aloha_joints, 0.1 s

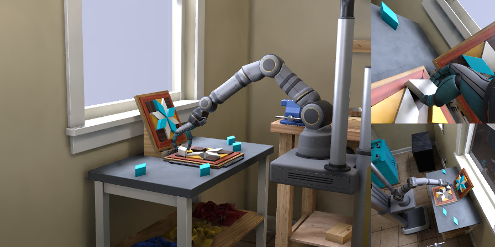R joints 10 41 16 89 6 15 -26, 613 63 54, 1 -1 -100, 94 34 0, 36, tips 13 14 105, 18 62 106, 3 62 105. Torso joints 514. Base. Camera -437 1891 527, 49 -86 -17, -87 -49 1
[0.174, 0.723, 0.280, 1.555, 0.106, 0.268, -0.460, 0.44, 0.013, 0.014, 0.105, 0.018, 0.062, 0.106, 0.003, 0.062, 0.105, 0.514, 0.000, 0.000, 0.000]

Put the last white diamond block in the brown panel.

[0.210, 0.705, 0.311, 1.554, 0.108, 0.299, -0.489, 0.25, 0.013, 0.020, 0.104, 0.018, 0.059, 0.105, 0.003, 0.061, 0.105, 0.514, 0.000, 0.000, 0.000]
